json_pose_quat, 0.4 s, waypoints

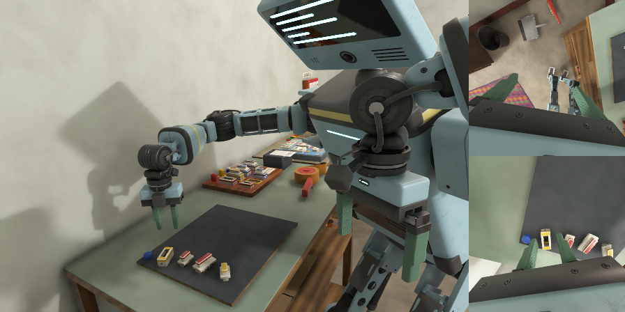R 590 -259 105, 0 0 -100, -92 39 1, 37. L 345 259 268, 0 0 -100, 0 -100 0, 110. Base. Camera 645 541 539, -32 -90 -30, -93 36 -9
{"right": {"position": [0.590, -0.259, 0.105], "rotation": [0.000, 0.554, -0.833, -0.003], "gripper": 0.037}, "left": {"position": [0.345, 0.259, 0.268], "rotation": [0.000, 1.000, 0.001, 0.002], "gripper": 0.110}, "base": [0.000, 0.000, 0.000]}

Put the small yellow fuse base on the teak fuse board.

{"right": {"position": [0.614, -0.230, 0.073], "rotation": [0.000, 0.489, -0.872, 0.000]}, "left": {"position": [0.345, 0.259, 0.267], "rotation": [0.001, 1.000, 0.001, 0.001]}}
